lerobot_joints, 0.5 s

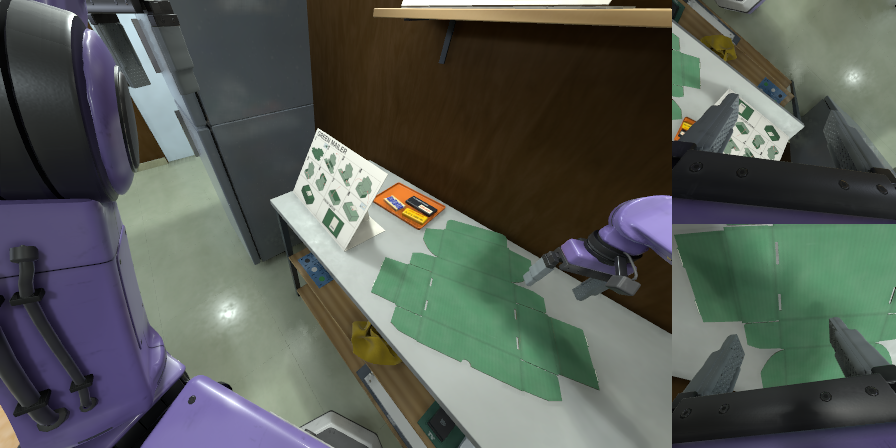R joints 102 55 82 82 -44 -111 58, 571 -333 161, -1 7 -100, -7 100 7, 94. L joints 162 -10 -56 61 86 -153 20, 394 420 543, 0 0 -100, 0 100 0, 94. Torso joints 752. Base. Head 22 44. Camera 131 31 621, 67 27 -70, 37 -93 0
{"right_j1.pos": 101.9, "right_j2.pos": 55.2, "right_j3.pos": 81.8, "right_j4.pos": 81.6, "right_j5.pos": -43.7, "right_j6.pos": -111.3, "right_j7.pos": 58.5, "right_grip.pos": 100, "left_j1.pos": 162.4, "left_j2.pos": -9.6, "left_j3.pos": -56.0, "left_j4.pos": 61.4, "left_j5.pos": 86.1, "left_j6.pos": -152.8, "left_j7.pos": 19.6, "left_grip.pos": 100, "t1.pos": 751.8, "forward.pos": 0.0, "left.pos": 0.0, "turn_left.pos": 0.0, "pan.pos": 22.0, "tilt.pos": 43.9}

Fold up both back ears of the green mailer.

{"right_j1.pos": 101.6, "right_j2.pos": 55.1, "right_j3.pos": 81.9, "right_j4.pos": 81.0, "right_j5.pos": -43.8, "right_j6.pos": -111.1, "right_j7.pos": 57.9, "right_grip.pos": 100, "left_j1.pos": 162.3, "left_j2.pos": -9.7, "left_j3.pos": -55.6, "left_j4.pos": 61.1, "left_j5.pos": 86.3, "left_j6.pos": -153.0, "left_j7.pos": 20.2, "left_grip.pos": 100, "t1.pos": 751.8, "forward.pos": 17.0, "left.pos": 0.0, "turn_left.pos": -2.8, "pan.pos": 22.1, "tilt.pos": 43.8}
